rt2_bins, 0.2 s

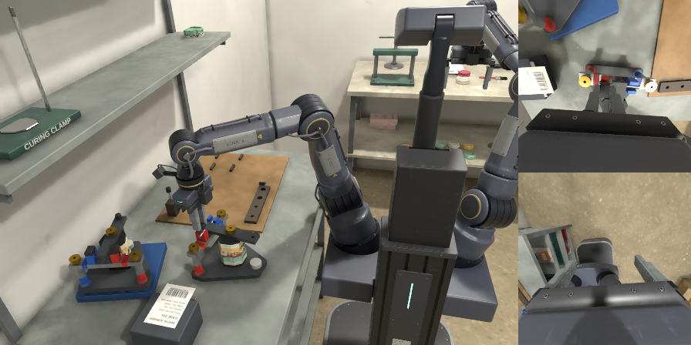R 417 -153 311, 0 0 -100, 0 -100 0, 110. L -226 536 153, 0 0 -100, 99 -15 0, 17. Base. Camera -953 124 799, 81 26 -53, 27 -96 -7

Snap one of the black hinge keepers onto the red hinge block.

0 128 128 128 128 128 128 0 128 128 125 128 128 128 236 128 128 128
